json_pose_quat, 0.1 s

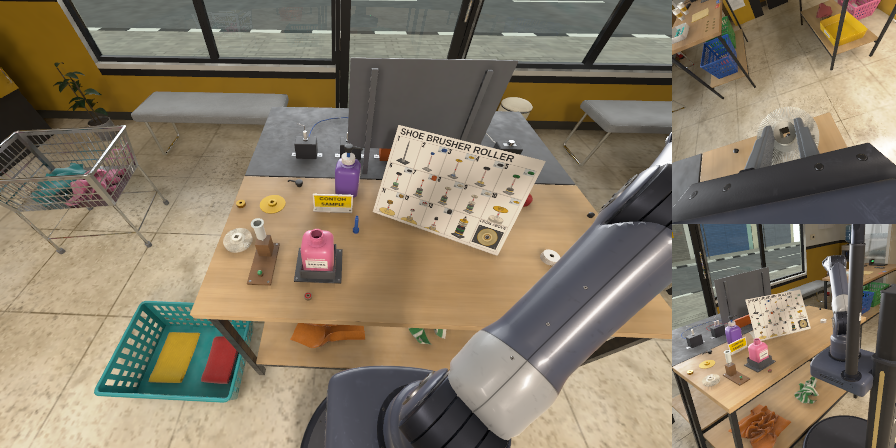R 459 -631 301, -4 -73 -68, -100 5 0, 31. Base. Head 2 50. Camera 18 154 733, 65 3 -76, 4 -100 0
{"arm": {"position": [0.459, -0.631, 0.301], "rotation": [0.291, 0.630, -0.665, 0.276], "gripper": 0.031}, "base": [0.000, 0.000, 0.000], "head": [0.041, 0.865]}

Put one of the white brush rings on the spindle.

{"arm": {"position": [0.459, -0.636, 0.292], "rotation": [0.293, 0.630, -0.663, 0.278], "gripper": 0.021}}
